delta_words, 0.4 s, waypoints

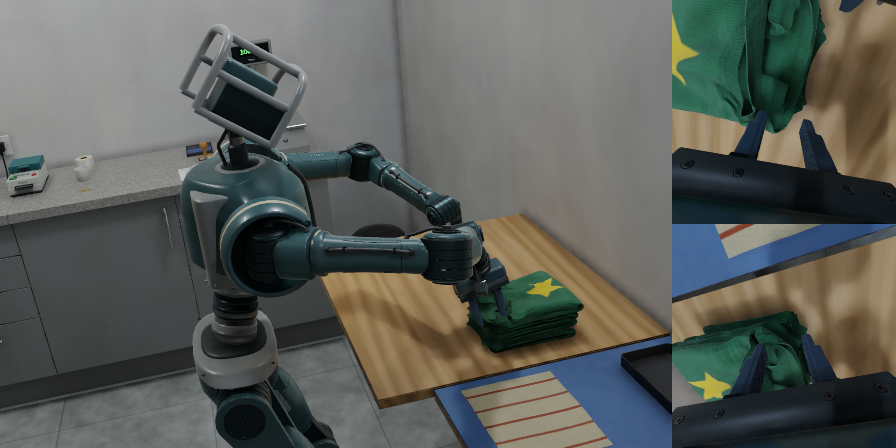R 245 872 1442, 23 97 10, -95 25 -18, 43. L 221 873 1567, 25 97 0, -95 24 -18, 40. Base. Camera 970, -4 39 92, 99 11 0

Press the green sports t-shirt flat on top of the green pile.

R left 18 near 4 tipnear 1 tipleft 3 L left 19 near 4 tipleft 3 open 3
